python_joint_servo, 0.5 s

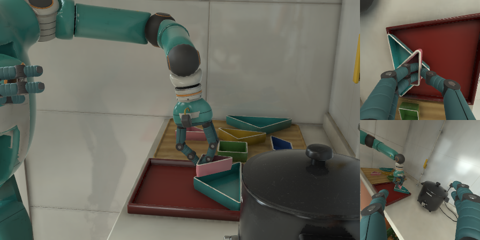R joints 23 45 10 125 98 -54 39, 443 -161 338, 48 88 -7, 81 -41 42, 126, tips 0 -75 146, 12 74 147, -12 74 147. L joints 72 62 -64 99 -107 81 -109, 520 253 92, 19 4 -98, -93 -31 -19, 0, tips 0 8 144, 12 -8 146, -12 -8 146. Torso joints 479. Base. Camera 1003 -600 521, -51 80 -32, 84 54 1
right.servo_j([0.408, 0.784, 0.182, 2.190, 1.713, -0.946, 0.675])
right.gripper.move(0.126)
right.move_thumb(0.000, -0.075, 0.146)
right.move_index(0.012, 0.074, 0.147)
right.move_middle(-0.012, 0.074, 0.147)
left.servo_j([1.262, 1.080, -1.115, 1.720, -1.867, 1.418, -1.910])
left.gripper.move(0.000)
left.move_thumb(0.000, 0.008, 0.144)
left.move_index(0.012, -0.008, 0.146)
left.move_middle(-0.012, -0.008, 0.146)
torso.move(0.479)
base.move(0.000, 0.000, 0.000)

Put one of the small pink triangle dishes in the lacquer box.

left.servo_j([1.291, 1.022, -1.125, 1.629, -1.821, 1.356, -2.321])
left.move_thumb(0.000, -0.018, 0.128)
left.move_index(0.012, 0.015, 0.133)
left.move_middle(-0.012, 0.015, 0.134)
